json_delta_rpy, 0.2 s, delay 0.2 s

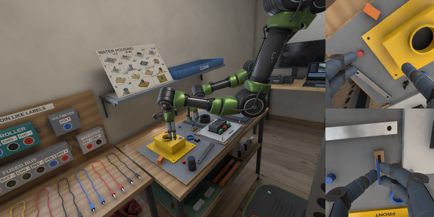R 581 161 82, -4 0 -100, -100 -1 4, 0, tips 0 -10 145, 12 6 147, -12 6 146. L 482 461 167, 0 0 -100, 76 -65 0, 68, tips 0 43 146, 12 -42 147, -12 -42 147. Base. Camera -70 932 586, 74 -58 -35, -66 -74 -16

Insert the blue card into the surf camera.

{"right": {"position": {"x": 0.2, "y": -0.1, "z": 18.0}}, "left": {"position": {"x": 0.0, "y": 0.0, "z": 17.9}}}
